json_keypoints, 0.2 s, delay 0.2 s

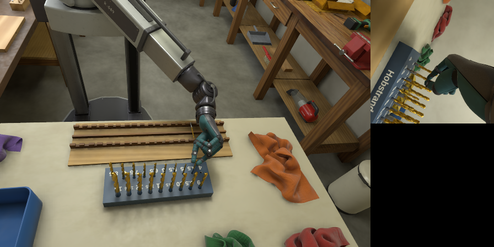R 673 326 905, 65 -71 -26, 74 68 -1, 0, tips 21 41 122, 22 56 121, 6 29 74, -9 26 81, -17 28 71. Base. Camera 988 141 1468, -61 24 -75, 19 97 15
{"arm": {"points": [594.4, 411.0, 936.2, 665.5, 318.9, 904.8, 680.2, 332.5, 904.7], "thumb": [20.8, 40.5, 122.4], "index": [21.6, 55.9, 121.4], "middle": [5.6, 28.6, 74.3], "ring": [-8.5, 26.2, 80.7], "little": [-16.8, 28.2, 71.0]}, "base": [0.0, 0.0, 0.000]}

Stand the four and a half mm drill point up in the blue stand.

{"arm": {"points": [594.6, 411.2, 931.5, 665.7, 319.2, 900.3, 680.4, 332.7, 900.2], "thumb": [21.8, 46.5, 120.4], "index": [21.3, 52.4, 120.2], "ring": [-8.6, 25.9, 80.5], "little": [-16.5, 28.3, 71.5]}, "base": [-0.1, 0.1, 0.000]}
